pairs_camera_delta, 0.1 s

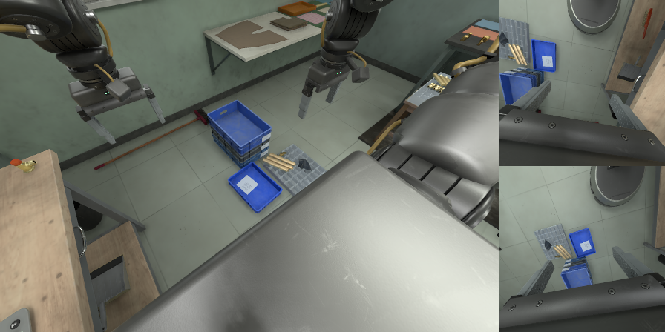R 199 -178 515, 0 56 83, -81 48 -33, 110. L -276 -95 426, 0 56 83, -81 48 -33, 110. Base. Camera 1478, 0 -56 -83

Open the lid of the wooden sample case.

R: position x=-1 y=+1 z=+0 rotation rx=+0.1 ry=+0.0 rz=+0.0 | L: position x=-1 y=+1 z=+0 | base forward=+0 left=+0 turn_left=+3.5
